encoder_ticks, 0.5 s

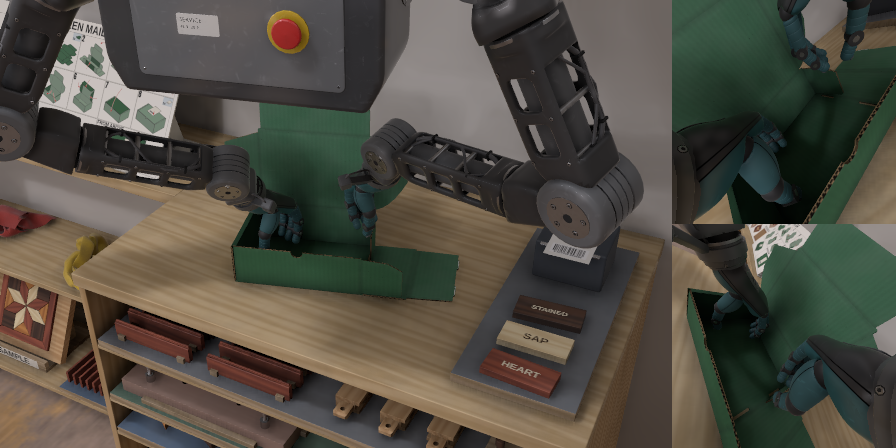R joints -5 32 -55 114 -4 -53 26, 295 -44 98, 1 -6 -100, 78 62 -3, 15, tips 16 33 123, 21 63 124, 4 64 125, -12 65 121. L joints -7 38 -57 106 -18 -46 59, 288 113 34, -1 1 -100, -95 32 1, 63, tips 15 -8 125, 21 -86 125, 4 -86 125, -12 -87 122. Torso joints 717. Base. Camera -904 -357 897, 81 24 -54, 28 -96 -2
1989,2414,1425,3344,2000,1449,2341,15,16,33,123,21,63,124,4,64,125,-12,65,121,1973,2484,1395,3253,1841,1527,2715,63,15,-8,125,21,-86,125,4,-86,125,-12,-87,122,717,0,0,2048

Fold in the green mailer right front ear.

1787,2400,1513,3411,1768,1410,2574,9,16,39,121,21,58,124,4,62,124,-12,61,121,1980,2467,1389,3210,1831,1557,2715,64,15,-8,125,21,-87,126,4,-86,125,-12,-87,122,716,0,0,2048
